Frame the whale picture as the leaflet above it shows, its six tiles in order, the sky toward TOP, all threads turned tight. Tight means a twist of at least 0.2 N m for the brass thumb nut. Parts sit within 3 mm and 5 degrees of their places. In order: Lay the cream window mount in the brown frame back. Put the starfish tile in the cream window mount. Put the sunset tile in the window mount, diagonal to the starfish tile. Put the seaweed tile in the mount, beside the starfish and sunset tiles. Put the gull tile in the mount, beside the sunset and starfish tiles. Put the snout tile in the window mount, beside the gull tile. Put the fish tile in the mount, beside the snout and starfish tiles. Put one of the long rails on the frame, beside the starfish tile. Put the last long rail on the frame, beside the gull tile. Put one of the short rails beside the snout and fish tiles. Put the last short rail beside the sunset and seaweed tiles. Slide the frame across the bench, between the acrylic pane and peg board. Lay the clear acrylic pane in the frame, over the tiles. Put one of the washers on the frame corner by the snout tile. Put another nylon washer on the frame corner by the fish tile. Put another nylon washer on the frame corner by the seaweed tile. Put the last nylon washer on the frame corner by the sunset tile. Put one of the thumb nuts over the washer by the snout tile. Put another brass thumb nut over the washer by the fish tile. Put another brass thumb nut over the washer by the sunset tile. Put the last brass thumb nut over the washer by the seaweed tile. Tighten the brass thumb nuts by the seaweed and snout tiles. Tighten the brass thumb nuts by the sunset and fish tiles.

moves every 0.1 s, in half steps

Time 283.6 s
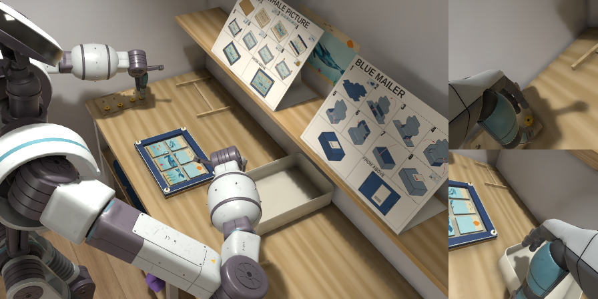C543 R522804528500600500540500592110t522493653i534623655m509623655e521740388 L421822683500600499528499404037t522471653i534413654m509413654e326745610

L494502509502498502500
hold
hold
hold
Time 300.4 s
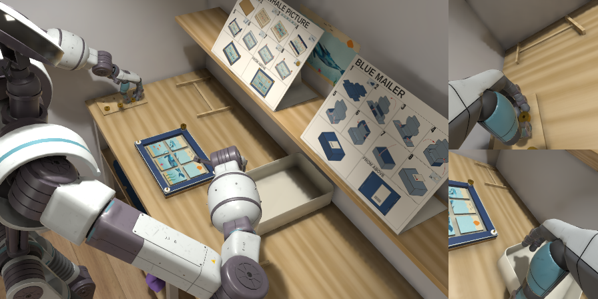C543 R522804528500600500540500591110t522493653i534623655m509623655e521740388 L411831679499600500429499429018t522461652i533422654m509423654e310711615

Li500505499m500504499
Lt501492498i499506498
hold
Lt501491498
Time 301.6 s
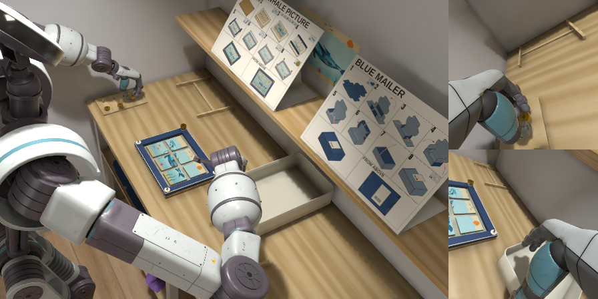C543 R522804528500600500540500591110t522493653i534623655m509623655e521740388 L411826679499600500429499429016t521460652i533423654m509424654e309707615

L500496500
hold
hold
L513498494500506500500
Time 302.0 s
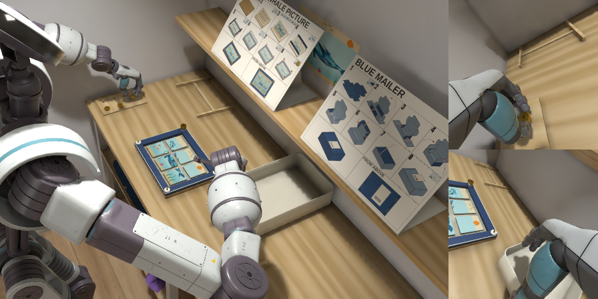C543 R522804528500600500540500591110t522493653i534623655m509623655e521740388 L411825679499600500429499430016t521460652i533423654m509424654e309707615

L531496485500512500500
L554496469500522500500
L571494451500532500500
L581492429500542500500e521522506
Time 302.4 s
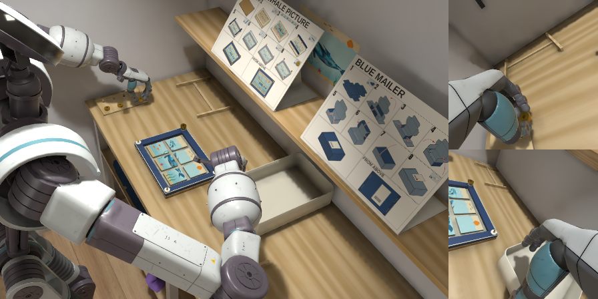C543 R522804528500600500540500591110t522493653i534623655m509623655e521740388 L423824671499600500417499444016t521460652i533423654m509424654e312711616

L583488409500550500500e521518506
L569488392500552500500e515512505
L549490381500552500500
L524492372498550500500
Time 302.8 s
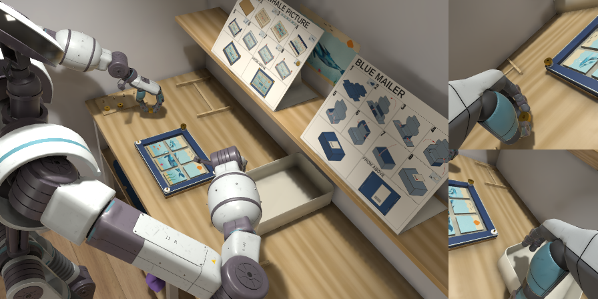C543 R522804528500600500540500592110t522493653i534623655m509623655e521741388 L436822648499600502402499479016t521460652i533423654m509424654e315714617

L506486369498548498500i500505499m499504498
L489490366498546500500
L476494368498542502500
L470496381496534501500
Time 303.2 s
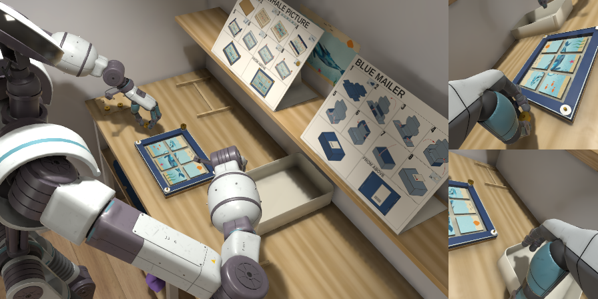C543 R522804528500600500540500592110t522493653i534623655m509623655e521740388 L434820623499600502400499508015t521459652i534423654m508425653e312709616

L468496401496528499500
L474498428496520499500i498507498
L480500454498512502500
L488500478498506502500
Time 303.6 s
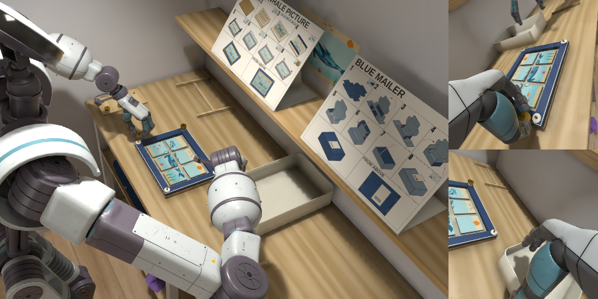C543 R522804528500600500540500591110t522493653i534623655m509623655e521740388 L429819607499600501403499524015t521459652i534423654m508425653e309705615

L495500491t502495499i499505499m501502500
hold
hold
L499502494
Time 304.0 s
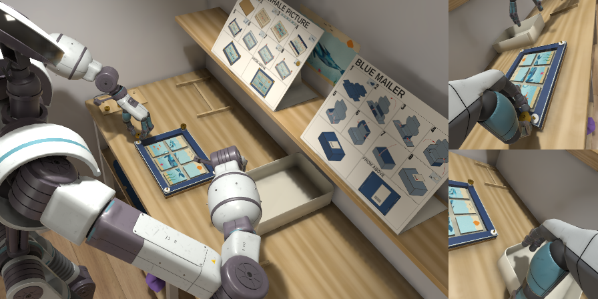C543 R522804528500600500540500591110t522493653i534623655m509623655e521740388 L429819606499600501403499524016t522460653i534423655m509425654e309705615

L498504489
L496508485
L496510485
L497510491t501493498
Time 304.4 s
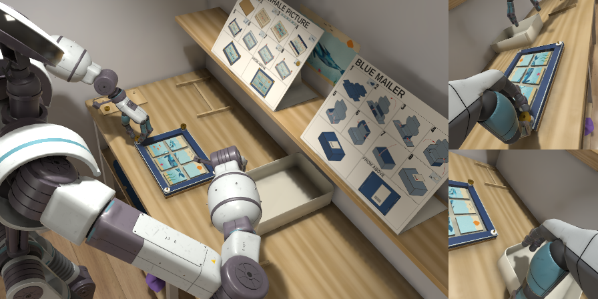C543 R522804528500600500540500591110t522493653i534623655m509623655e521740388 L428821603499600500403499524016t522460653i534423655m509425654e309705615

L498508498
L498506500
L500506500t501492498i499506498
hold
